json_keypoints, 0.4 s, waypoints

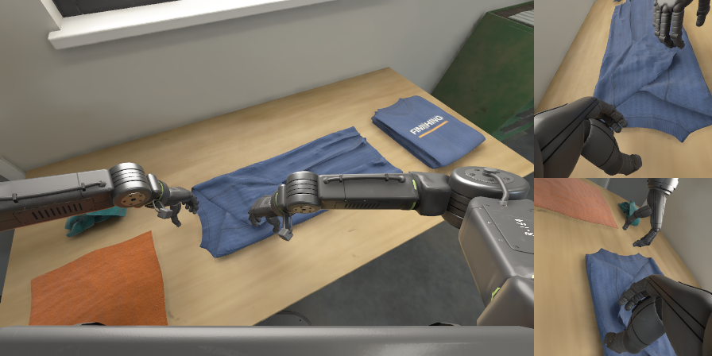R 370 4 863, -11 -9 -99, 43 89 -13, 41, tips 13 12 104, 18 66 105, 3 66 105, -10 67 102, -23 69 91. L 396 224 866, -28 4 -96, -84 48 27, 42, tips 13 -12 105, 18 -67 105, 3 -67 105, -11 -67 102, -23 -69 92. Base. Head 0 54. Camera 126 1 1429, 58 0 -81, 0 -100 0
{"right": {"points": [383.8, 15.5, 981.9, 357.1, -23.1, 867.3, 383.5, 31.7, 859.1], "thumb": [12.7, 12.3, 104.2], "index": [17.8, 66.1, 105.3], "middle": [3.4, 66.5, 104.9], "ring": [-10.1, 67.2, 102.3], "little": [-23.3, 69.0, 91.3]}, "left": {"points": [429.9, 219.1, 981.1, 370.1, 239.0, 874.4, 421.7, 209.3, 857.8], "thumb": [12.6, -12.2, 104.5], "index": [17.8, -66.6, 105.3], "middle": [3.2, -66.7, 105.2], "ring": [-10.6, -67.2, 101.8], "little": [-23.0, -68.9, 92.1]}, "base": [0.0, 0.0, 0.000], "head": [0.001, 0.950]}

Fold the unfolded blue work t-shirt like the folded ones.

{"right": {"points": [349.5, 82.4, 982.9, 347.6, 45.9, 864.5, 343.2, 107.6, 861.7], "thumb": [12.9, 12.0, 104.3], "index": [17.7, 66.7, 106.0], "middle": [3.3, 66.9, 104.9], "ring": [-10.1, 67.0, 102.3], "little": [-23.3, 68.9, 91.4]}, "left": {"points": [484.5, 214.1, 982.5, 451.7, 242.6, 866.4, 490.6, 194.8, 860.2], "thumb": [12.7, -11.9, 104.6], "index": [17.8, -66.6, 106.0], "middle": [3.2, -66.8, 105.1], "ring": [-10.6, -67.1, 101.7]}, "base": [0.1, -0.2, 0.000]}
